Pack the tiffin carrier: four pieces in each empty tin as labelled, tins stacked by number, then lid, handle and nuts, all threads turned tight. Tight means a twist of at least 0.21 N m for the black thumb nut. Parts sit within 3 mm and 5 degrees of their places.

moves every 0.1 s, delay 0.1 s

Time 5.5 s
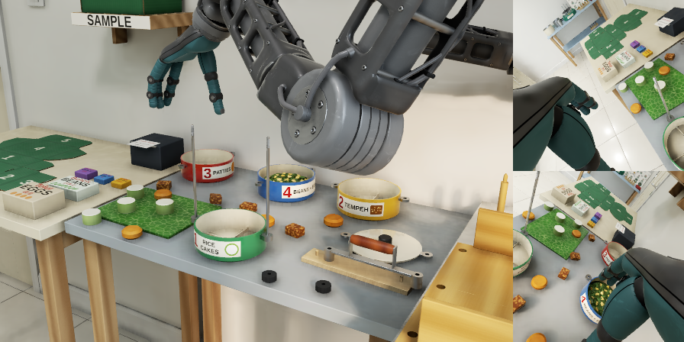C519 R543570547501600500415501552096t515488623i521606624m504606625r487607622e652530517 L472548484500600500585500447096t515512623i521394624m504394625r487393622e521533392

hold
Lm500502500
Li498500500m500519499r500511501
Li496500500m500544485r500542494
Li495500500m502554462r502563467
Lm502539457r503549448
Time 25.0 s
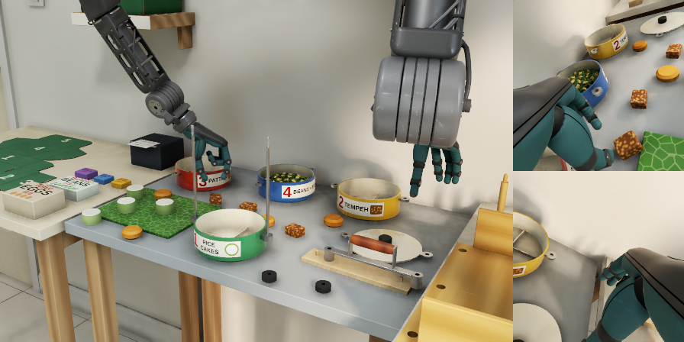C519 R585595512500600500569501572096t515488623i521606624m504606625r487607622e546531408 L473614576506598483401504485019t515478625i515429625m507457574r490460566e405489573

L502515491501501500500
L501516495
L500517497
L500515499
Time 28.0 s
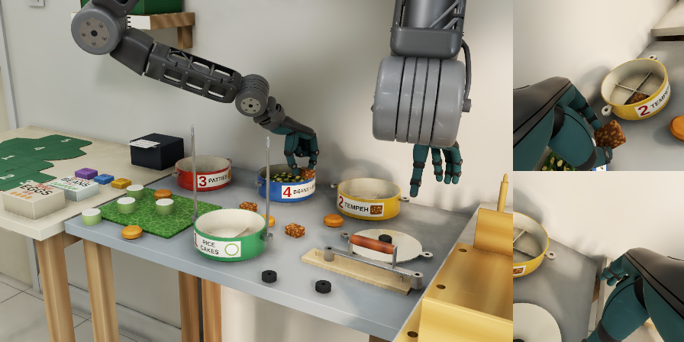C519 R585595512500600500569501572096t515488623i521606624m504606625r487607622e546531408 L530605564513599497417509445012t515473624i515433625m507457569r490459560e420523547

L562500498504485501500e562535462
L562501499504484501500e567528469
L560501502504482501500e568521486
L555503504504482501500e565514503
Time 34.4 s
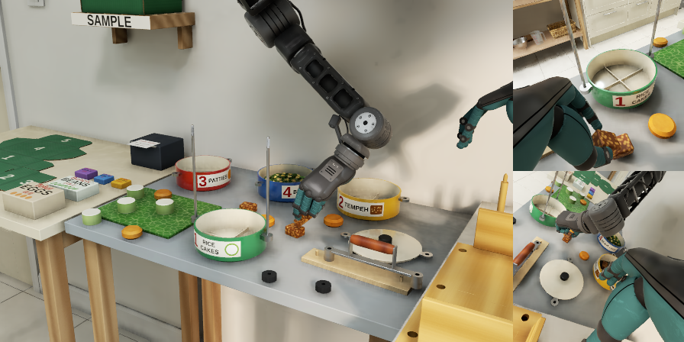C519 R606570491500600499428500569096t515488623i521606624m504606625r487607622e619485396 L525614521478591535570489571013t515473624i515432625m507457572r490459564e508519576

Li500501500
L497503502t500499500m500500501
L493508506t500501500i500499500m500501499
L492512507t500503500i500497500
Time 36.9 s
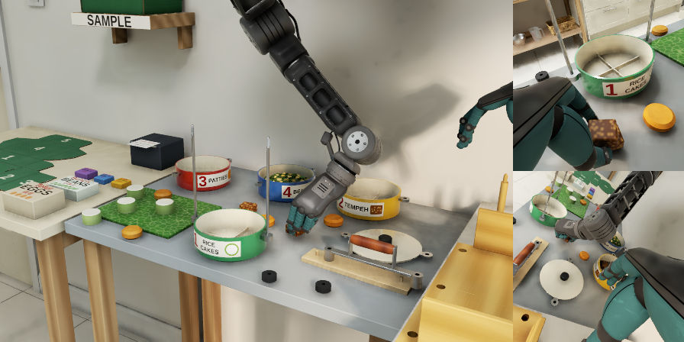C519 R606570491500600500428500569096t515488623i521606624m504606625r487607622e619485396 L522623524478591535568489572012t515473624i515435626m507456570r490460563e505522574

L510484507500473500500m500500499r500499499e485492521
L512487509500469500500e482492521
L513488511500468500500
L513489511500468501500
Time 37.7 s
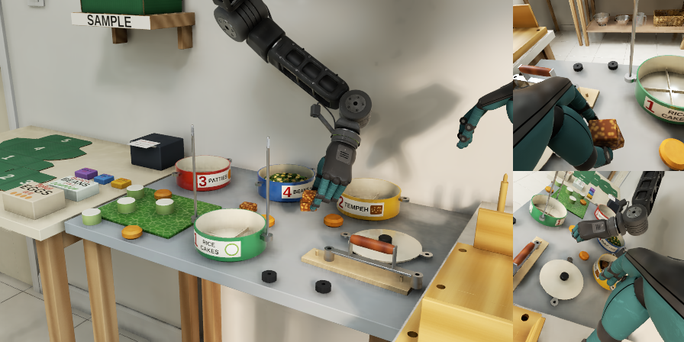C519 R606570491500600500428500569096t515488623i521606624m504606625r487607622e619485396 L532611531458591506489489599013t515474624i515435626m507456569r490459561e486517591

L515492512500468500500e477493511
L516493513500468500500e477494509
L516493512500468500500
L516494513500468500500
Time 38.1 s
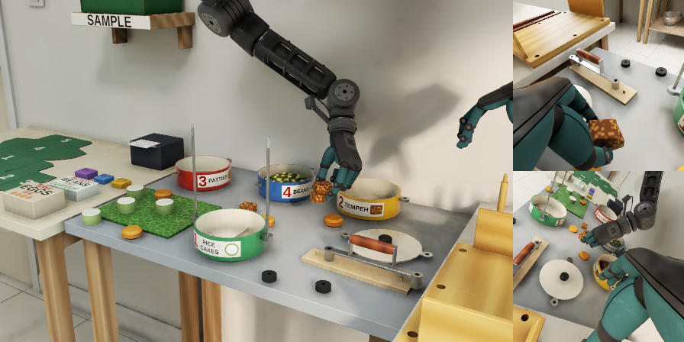C519 R606570491500600500428500569096t515488623i521606624m504606625r487607622e619484396 L538608535459591488451489587013t515474624i515435626m507456569r490459561e479515594

L516494513500469499500
L516495513500469499500
L516496512500468500500
L516496512500468500500
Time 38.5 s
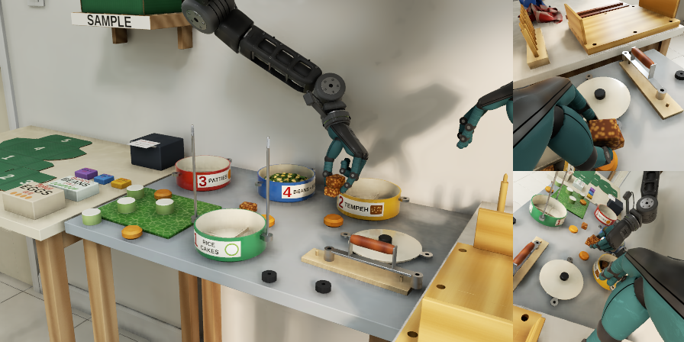C519 R606570491500600500428500569096t515488623i521606624m504606625r487607622e619485396 L545606540469591472418489556013t515474624i515435626m507456569r490459561e470513596

L516497512500468500500
L516498512500468500500
L515499511500467500500
L515499510500467500500
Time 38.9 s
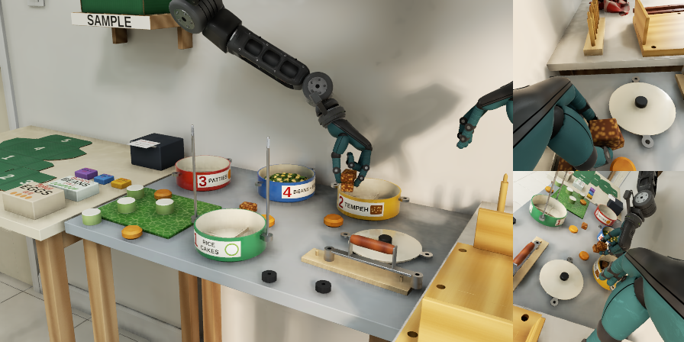C519 R606570491500600500428500569096t515488623i521606624m504606625r487607622e619485396 L552605545484591461402489514013t515474624i515435626m507456569r490459561e462514595

L515500510500468500500
L516500511501468500500
L515502511501467500500
L514503509500467500500
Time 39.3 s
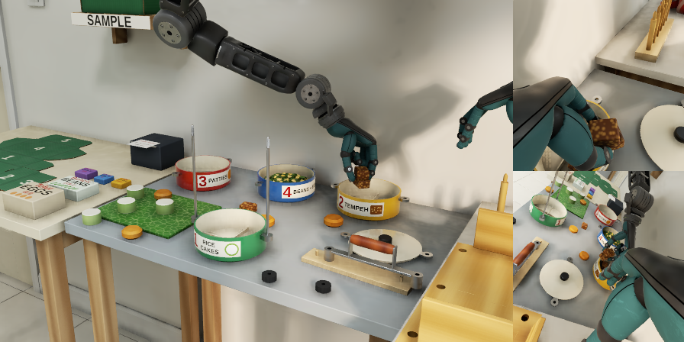C519 R606570491500600500428500569096t515488623i521606624m504606625r487607622e619485396 L559604549503590457406489469013t515474624i515435626m507456569r490459561e454522584

L512505508500467500500
L511507507501468500500
L508508504501472500500e503520456
L505508502500478501500
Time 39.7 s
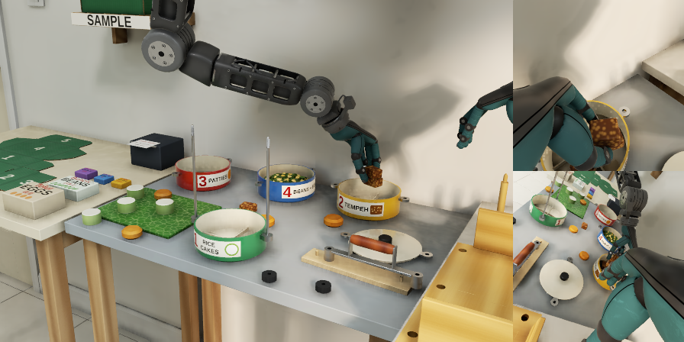C519 R606570491500600500428500569096t515488623i521606624m504606625r487607622e619485396 L565606553522590463429489430013t515473624i515435626m507456569r490459561e450533565

L502506502500485501500
hold
L500501499501498500500
hold
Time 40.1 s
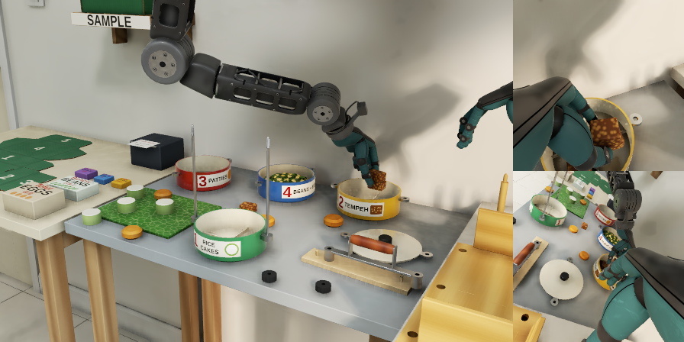C519 R606570491500600499428500569096t515488623i521606624m504606625r487607622e619485396 L567608554529590469447488416013t515473624i515435626m507456569r490459561e452537555

hold
hold
L500509500
L500520500
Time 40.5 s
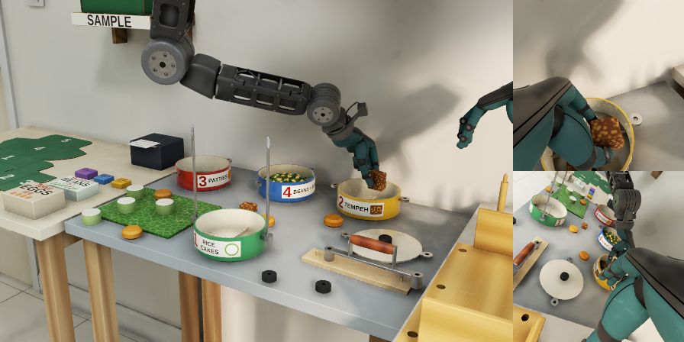C519 R606570491500600500428500569096t515488623i521606624m504606625r487607622e619485396 L567608554529591470447489416013t515473624i515435626m507456569r490459561e452537554

L501527500
L501529500
L500525501
L500518500
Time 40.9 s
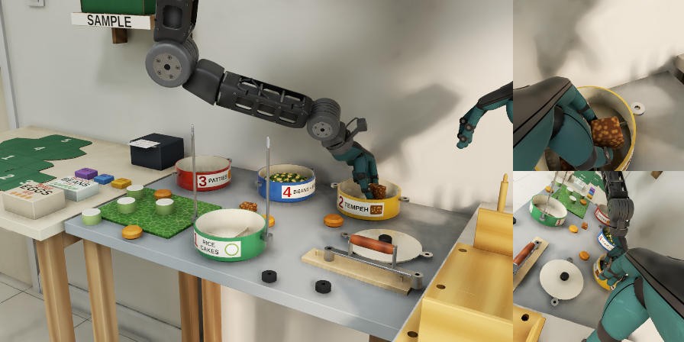C519 R606570491500600499428500569096t515488623i521606624m504606625r487607622e619485396 L567618554529591470447489416013t515473624i515435626m507456569r490459561e455539552

L500509500
L500503500
hold
hold
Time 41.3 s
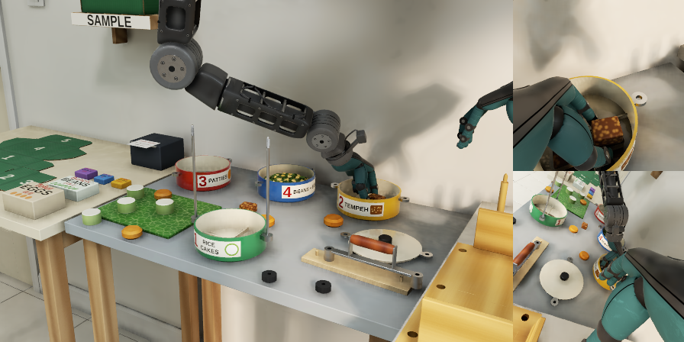C519 R606570491500600500428500569096t515488623i521606624m504606625r487607622e619485396 L567623554529591470447489416013t515473624i515435626m507456569r490459561e457539550

Lt500496500i500505499
Lt500499500i500502500
L500499500t500501500i500499500
Lt500503500i500497500
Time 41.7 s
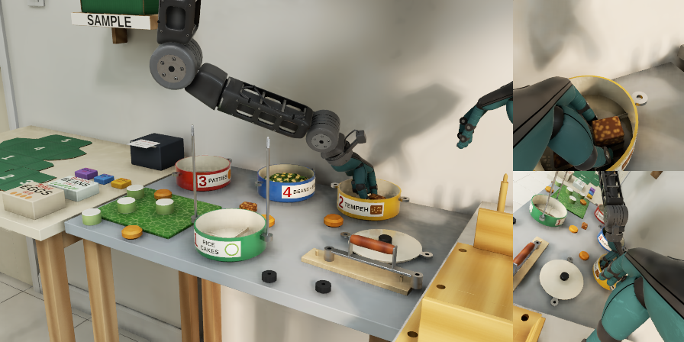C519 R606570491500600500428500569096t515488623i521606624m504606625r487607622e619485396 L567623554529591470447489416013t515474625i515435626m507456569r490459561e457539550

hold
hold
Lt500499500i500498500m500500502r500500502
Lr500501504
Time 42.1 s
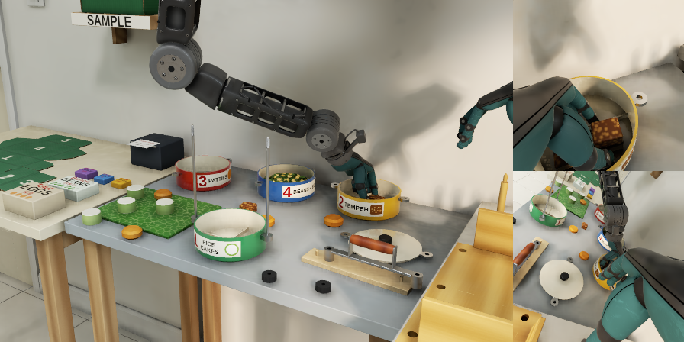C519 R606570491500600500428500569096t515488623i521606624m504606625r487607622e619485396 L567623554529591470447489416017t515477625i515432626m507456569r490459561e457539550

Lm499500502
Lm499500502
Lm500500502r500500501
L500499500i500500499m500500502
L500495500
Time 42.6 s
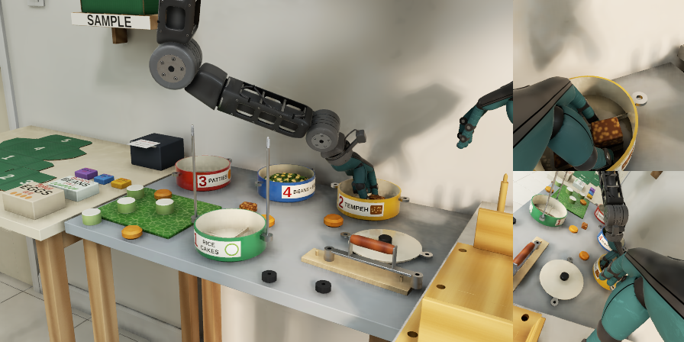C519 R606570491500600500428500569096t515488623i521606624m504606625r487607622e619485396 L567623554529591470447489416017t515476625i515431626m506457572r490460565e457539550

L500485500m500500501
L500474500e491496510
L500461500
L500452501500501500500m500500501
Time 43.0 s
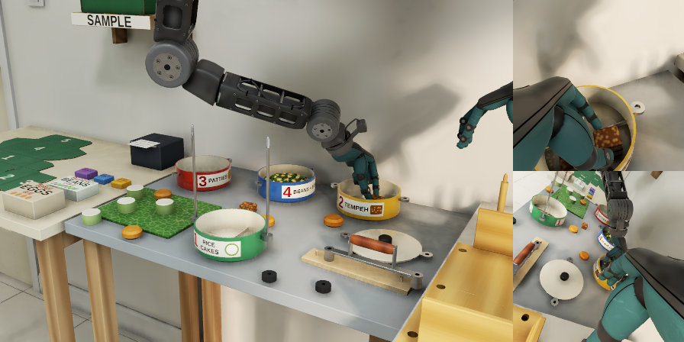C519 R606570491500600500428500569096t515488623i521606624m504606625r487607622e619485396 L567615554529591470447489416017t515476625i515431625m506457573r490460565e454538552

L500448500r500500501
L500451500e491494512
L500461499e495495510
L500472500
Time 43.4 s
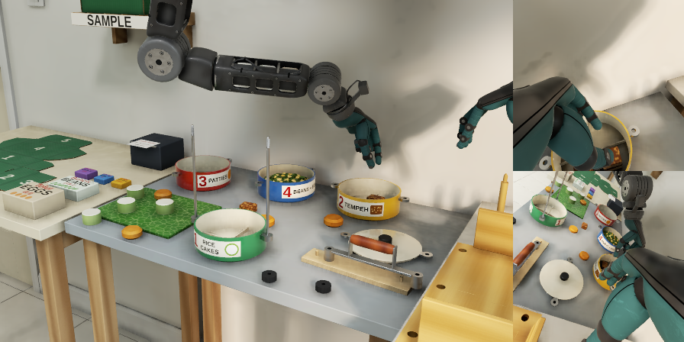C519 R606570491500600500428500569096t515488623i521606624m504606625r487607622e619485396 L567594554529591470447489416017t515476625i515431625m506457574r490460566e449536557

L501485500
hold
L500500500
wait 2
L499502499
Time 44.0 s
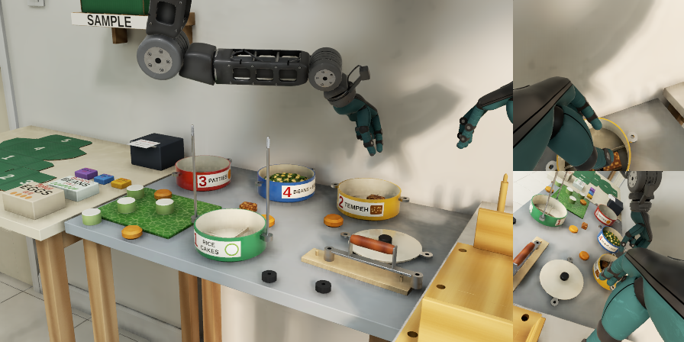C519 R606570491500600500428500569096t515488623i521606624m504606625r487607622e619485396 L567589554529591469447489416017t515476625i515431625m506457574r490460566e449535558

L495505496500500502500e500499504
L489510491501501505500e500497508
L483515488503501507500e500496512
L476520485504501509500e499494514
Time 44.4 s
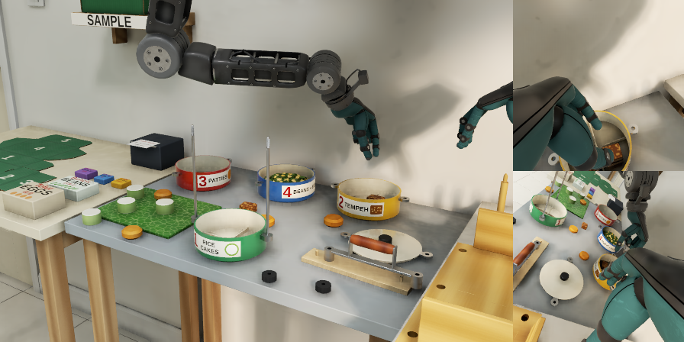C519 R606570491500600500428500569096t515488623i521606624m504606625r487607622e619485396 L564592551525592470446487417017t515476625i515431625m506457574r490460566e449535560

L468523486505501511500e499493518
L459525488507500513500e498491520
L451527492509499514500e497489521
L445526497511499514500e496487522
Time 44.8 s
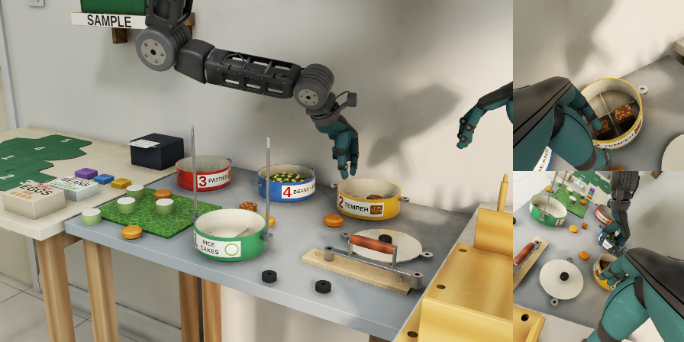C519 R606570491500600500428500569096t515488623i521606624m504606625r487607622e619485396 L549602546509597479448486415017t515476625i515431625m506457574r490460566e448532567

L440524503512499513500e495486522
R500501500 L437521509513498512500e495485522
L436517513514498511500e494485520
L439512517514498510500e494485518
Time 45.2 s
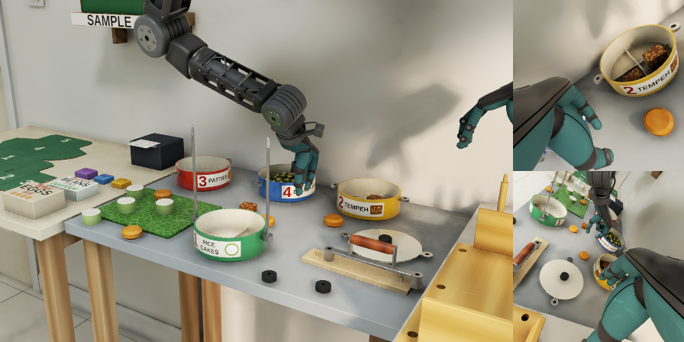C519 R606570491500600500428500569096t515488623i521606624m504606625r487607622e619485396 L523612549492600496452493412017t515476625i515431625m506457574r490460566e446526576

L443507518513498508500e494486516
L450503517512498506500e495487513
L458501515510498505500e495489510
L469500512507499504500e496491507
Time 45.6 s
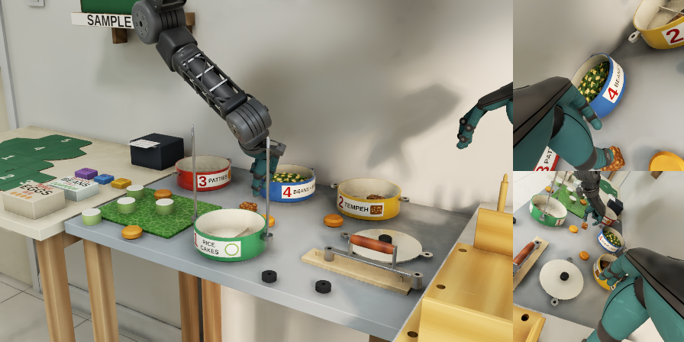C519 R606570491500600500428500569096t515488623i521606624m504606625r487607622e619485396 L500614557482597514455505411017t515476625i515431625m506457574r490460566e443520582

L480499508505500502500e498495505
L491499504
hold
hold
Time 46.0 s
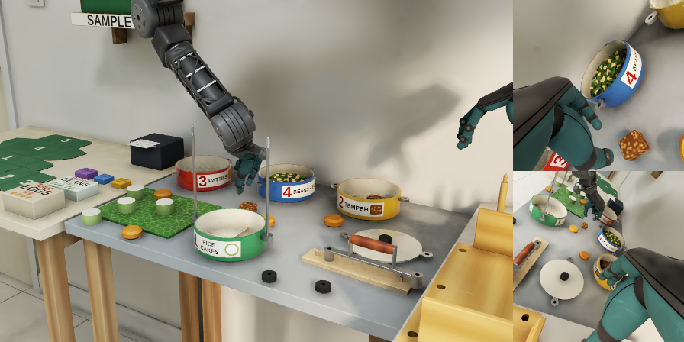C519 R606571491500600500428500569096t515488623i521606624m504606625r487607622e619485396 L492614560480596520455509411017t515476625i515431625m506457574r490460566e442517585

hold
hold
L505506496t500504500i500496501
L510513492499500501500
L512519491i500497500
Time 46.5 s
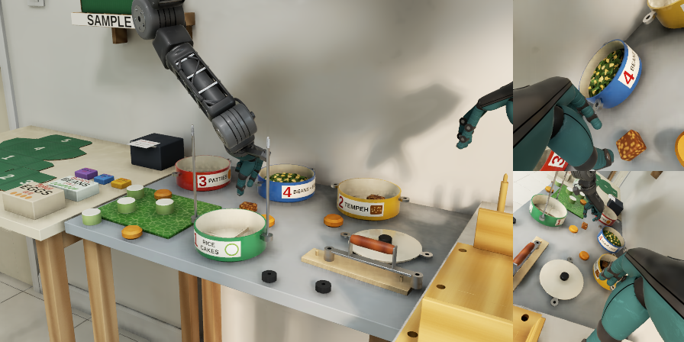C519 R606571491500600500428500569096t515488623i521606624m504606625r487607622e619485396 L493615559480596520455509411020t515477625i515428626m506457574r490460566e442518584

L508522495
L503521498
L501517499
L500510500
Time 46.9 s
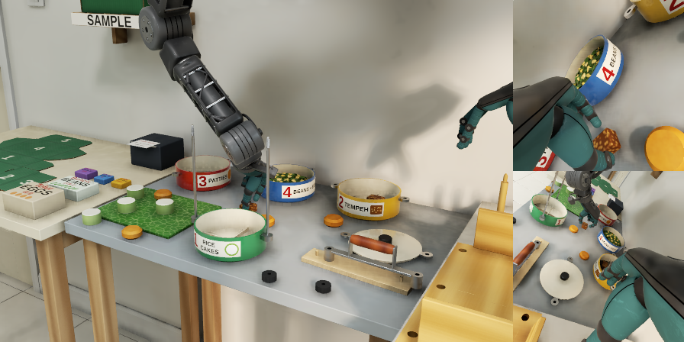C519 R606571491500600500428500569096t515488623i521606624m504606625r487607622e619485396 L496624557479596519455508411022t515479625i515427625m506457574r490460566e447523580

hold
hold
hold
Lt500493500i500505500
hold
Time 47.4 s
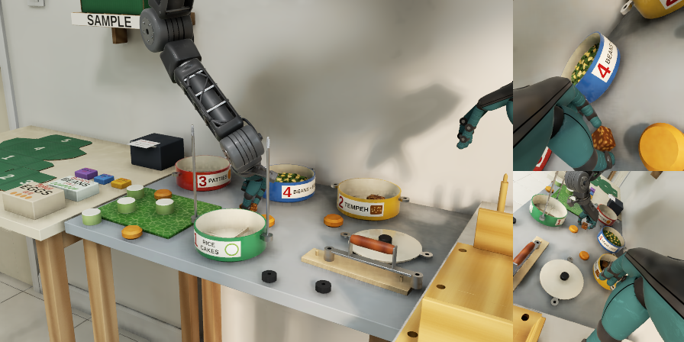C519 R606571491500600500428500569096t515488623i521606624m504606625r487607622e619485396 L496626557479596519455508411022t515479625i515427625m506457574r490460566e447524579

Lt500493500i500505500
Lt500495500i500505500
Lt500498500i500505500
Lt500496499i500504499m500500499r500500499
L500498500m500500497r500500497
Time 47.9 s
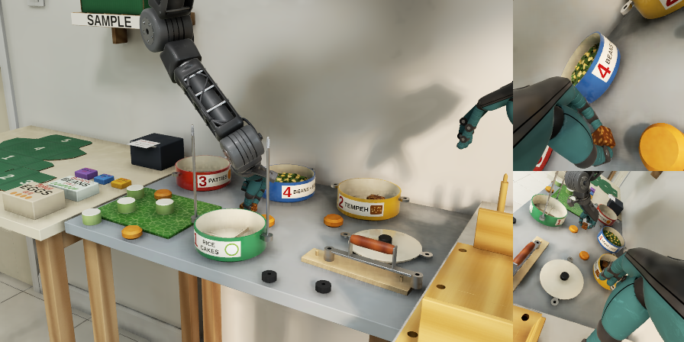C519 R606571491500600500428500569096t515488623i521606624m504606625r487607622e619485396 L496626557479596519455508411013t515472625i515432626m506457574r490460566e447524579

L501488500t500493498i500506498e500495506
L505476500m500500497r500500497e498492510
L518468503i501506499m500500497e502492511
L532466506500501500500e508495511
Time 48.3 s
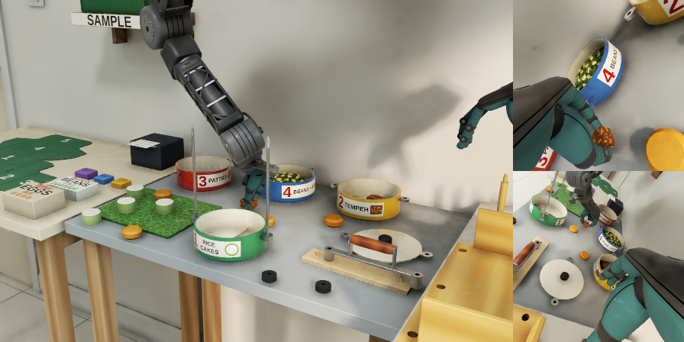C519 R606571491500600500428500569096t515488623i521606624m504606625r487607622e619485396 L498619557479596519455508411011t515471624i515433625m507456571r490460563e447522582

L546471508500502500500r500499498e518499509
L552478510e525503505
L555484510500502500500e530505503
L556488511e533506501
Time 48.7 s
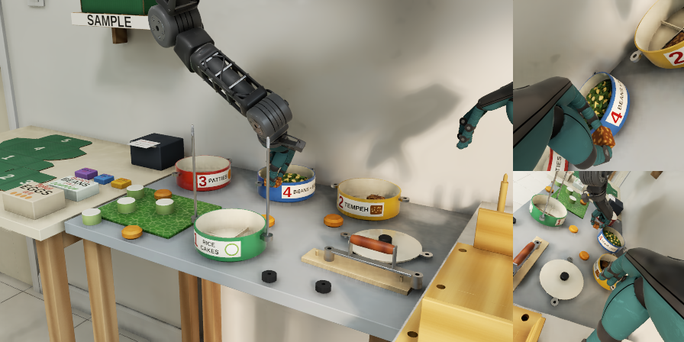C519 R606570491500600500428500569096t515488623i521606624m504606625r487607622e619485396 L514609560479596519453508412011t515471624i515433625m507456569r490459561e453522585

L557491511500502500500e535506499
L557494511500502500500e537505498
L557497512500502500500e538505496
L557499512500502500500e539504494
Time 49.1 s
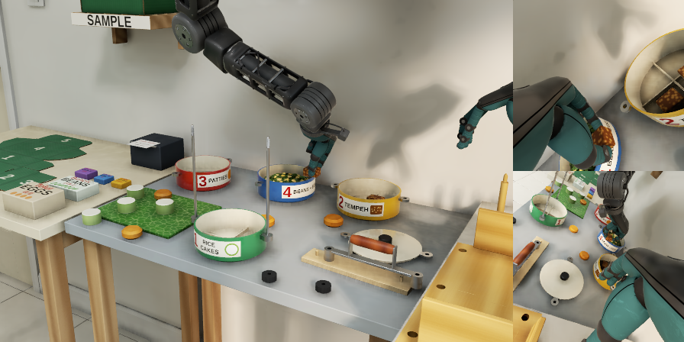C519 R606571491500600499428500569096t515488623i521606624m504606625r487607622e619485396 L537605564479596520451508413011t515471624i515433625m507456569r490459560e468524584

L554502512e538503492
L549505511500502499500e536502491
L537509508
L524510505
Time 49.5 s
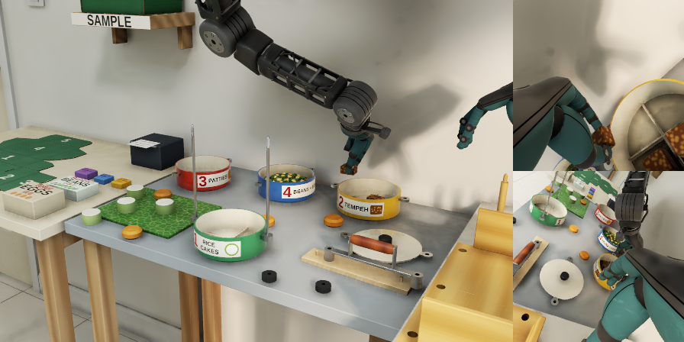C519 R606571491500600499428500569096t515488623i521606624m504606625r487607622e619485396 L560606569480596521449508414011t515471624i515433625m507456569r490459560e484526581

L511508502500501500500
L503503501
hold
hold
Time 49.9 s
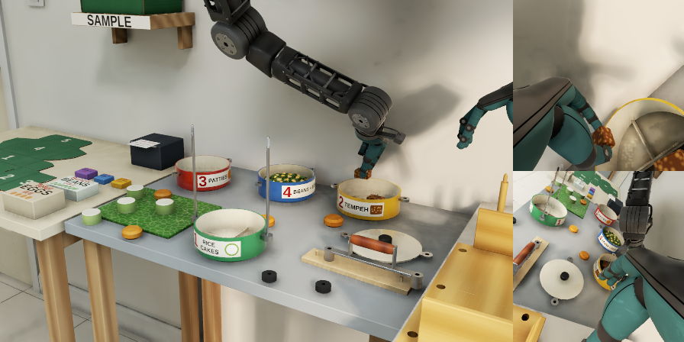C519 R606570491500600500428500569096t515488623i521606624m504606625r487607622e619485396 L566609571480596521448508415011t515471624i515433625m507456569r490459560e489526579

L500509498
L500519497500501499500
L499527497
L499529499
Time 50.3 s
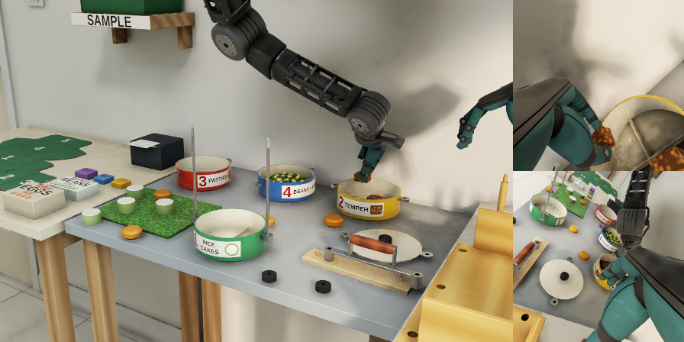C519 R606571491500600500428500569096t515488623i521606624m504606625r487607622e619485396 L566612570481596521447508415011t515471624i515433625m507456569r490459560e489527577

L500525501
L501518500e507502492
L501509500
hold
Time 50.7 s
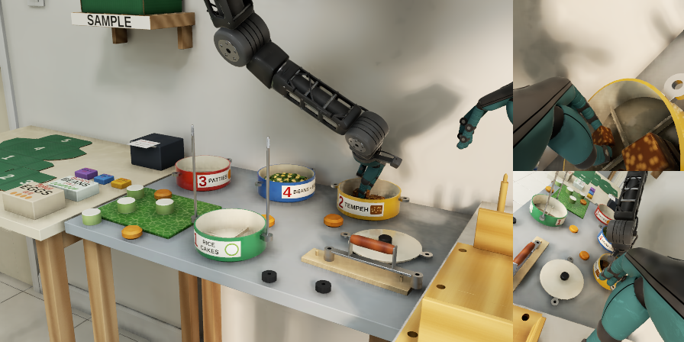C519 R606571491500600499428500569096t515488623i521606624m504606625r487607622e619485396 L566623570481596521447508416011t515471624i515433625m507456569r490459560e492529572

hold
hold
Lt500497500i500503500
Lt500499500i500501500
Lt500502500i500498500
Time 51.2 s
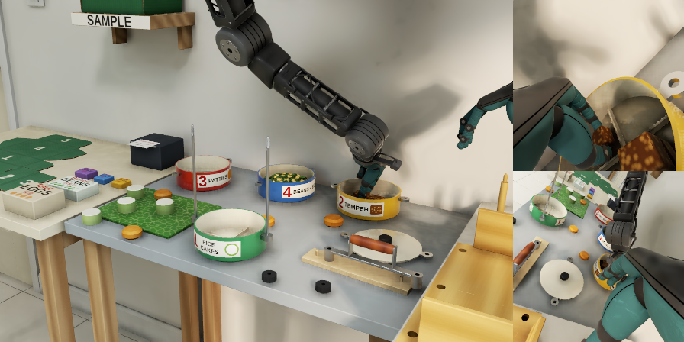C519 R606571491500600500428500569096t515488623i521606624m504606625r487607622e619485396 L566623570481596521447508416011t515471625i515433626m507456569r490459560e492529572

Lt500502500i500498500
hold
hold
Lt500502500
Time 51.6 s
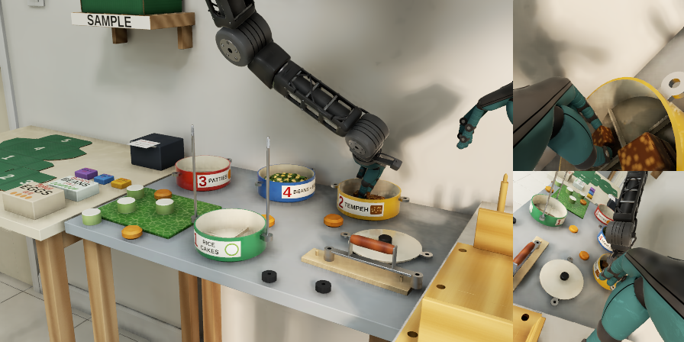C519 R606571491500600500428500569096t515488623i521606624m504606625r487607622e619485396 L566623570481596521447508416014t515473625i515430626m507457569r490459560e492529572

hold
hold
hold
L499499500t500502500i500501500
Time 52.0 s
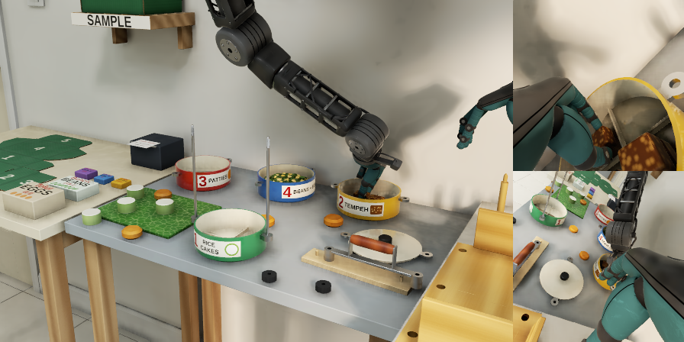C519 R606571491500600500428500569096t515488623i521606624m504606625r487607622e619485396 L566623570481596521447508416014t515473624i515430626m507457569r490459560e492529572

L499497500
L500491500
L500481500
L496472501m500500502r500500502
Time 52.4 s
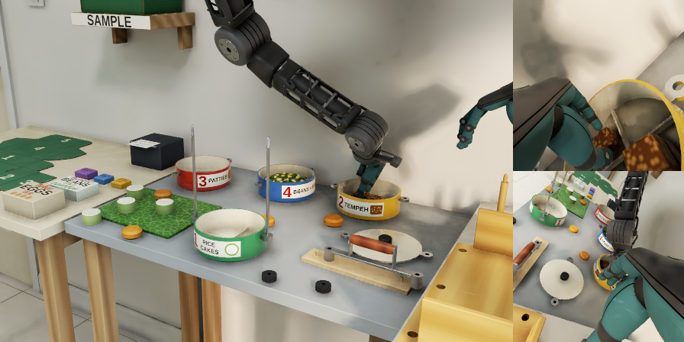C519 R606571491500600500428500569096t515488623i521606624m504606625r487607622e619485396 L566621570481596521447508416016t514475624i515431626m507457569r490459560e491529573

L487469504r500501504
L482475508m500501503r500501504e481490521
L482486514m500500502r500501503
L489495513m500500502r500500502
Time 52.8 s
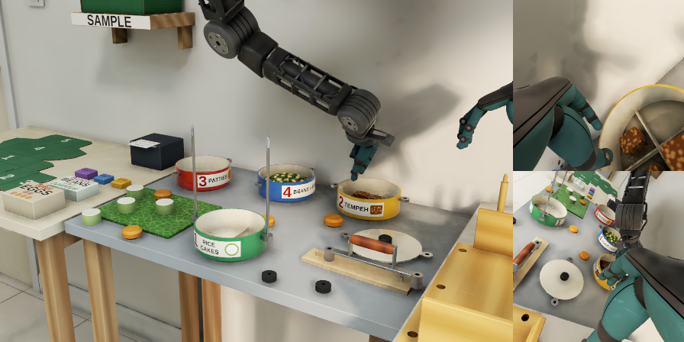C519 R606571491500600500428500569096t515488623i521606624m504606625r487607622e619485396 L560609573482596521447508416015t514475624i515431626m507457572r490460565e483525582

L495500507m500500502
Lm500499502
L500500500
hold
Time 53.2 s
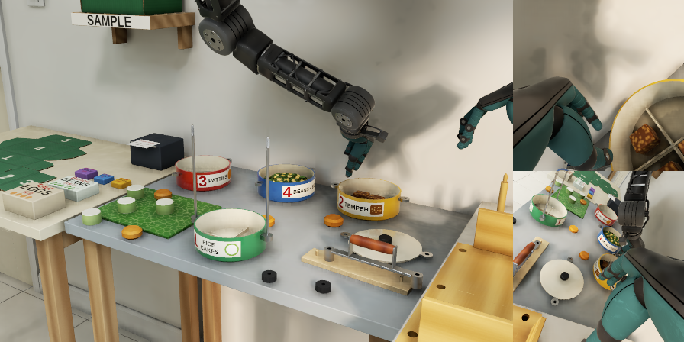C519 R606571491500600500428500569096t515488623i521606624m504606625r487607622e619485396 L559609575481596521447508416016t514475624i515431626m507456574r490460566e482524583

L500500495499500501500
L500499485497500502500
L501499474494499503500
L502499465492499505500
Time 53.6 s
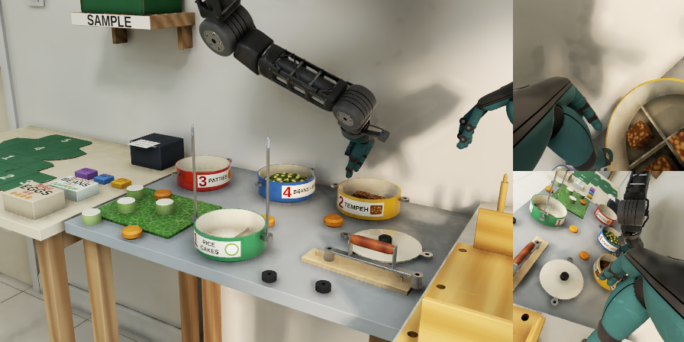C519 R606571491500600500428500569096t515488623i521606624m504606625r487607622e619485396 L559609571480596518447505415016t514475624i515431626m507456574r490460566e482525582

L503499466491499506500
L503499474491499506500
L502500486493499504500e507500498
L501500495496500502500
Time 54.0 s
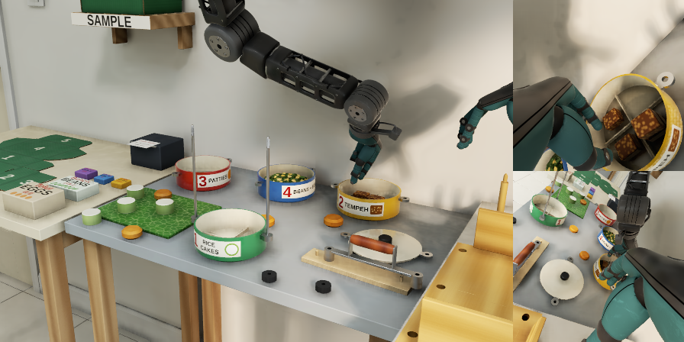C519 R606571491500600499428500569096t515488623i521606624m504606625r487607622e619485396 L559608558472596506449490415016t514475624i515431626m507456574r490460566e485528578

hold
hold
hold
L500510500
L500520500
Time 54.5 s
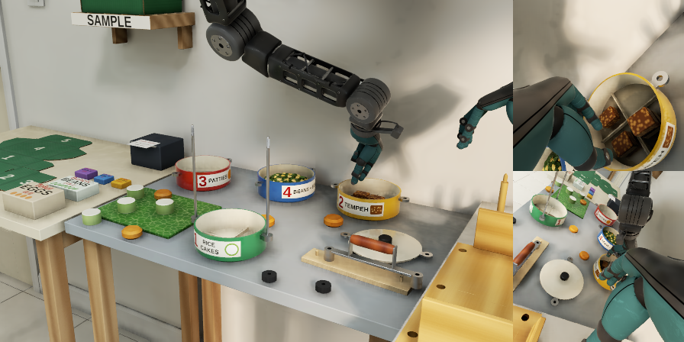C519 R606571491500600500428500569096t515488623i521606624m504606625r487607622e619485396 L560608558471596504448488415016t514475624i515431626m507456574r490460566e486527578

L500528499
L500529500
L500525500
L500519500
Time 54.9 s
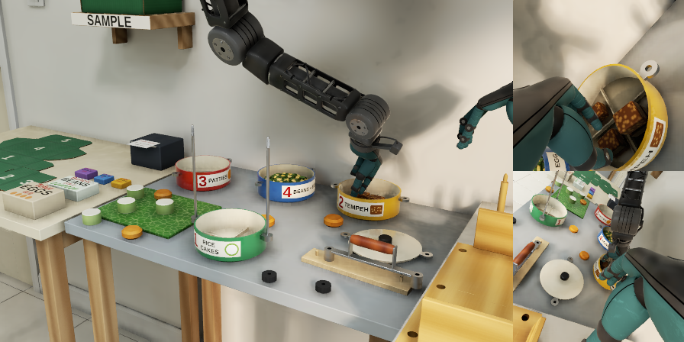C519 R606571491500600499428500569096t515488623i521606624m504606625r487607622e619485396 L560619558471595504448488415016t514475624i515431626m507456574r490460566e488529574

L500510500
hold
hold
hold
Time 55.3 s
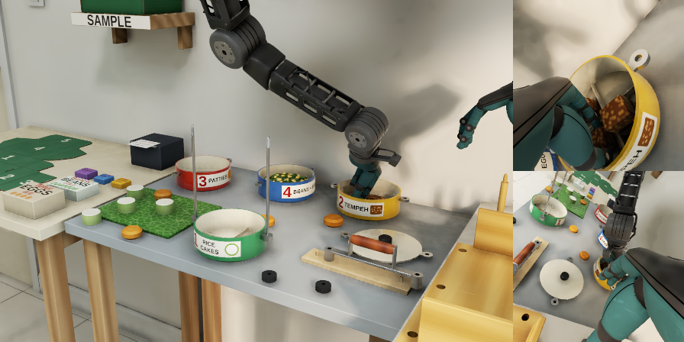C519 R606571491500600500428500569096t515488623i521606624m504606625r487607622e619485396 L560624558471596504448488415016t514475624i515431626m507456574r490460566e489531571

Lt500495500i500507500
hold
Lt501499500i500503499
Lt501495499i501506498m500500499r500500499
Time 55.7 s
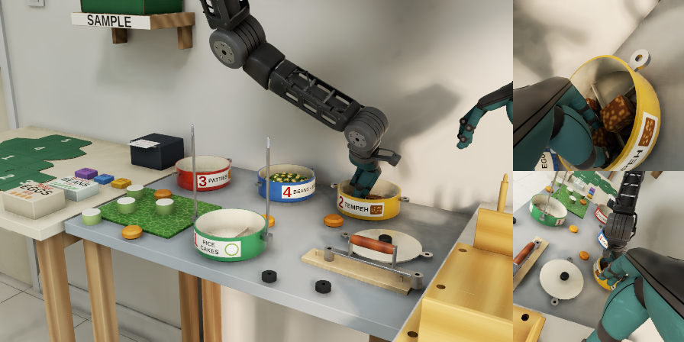C519 R606571491500600500428500569096t515488623i521606624m504606625r487607622e619485396 L560624558471596504448488415014t514474625i515434626m507456574r490460566e489531572

L500500500i501505498m500500497r500500497
L500499500t500493499i500506499
L501497500t500494499m500500497r500500497
hold
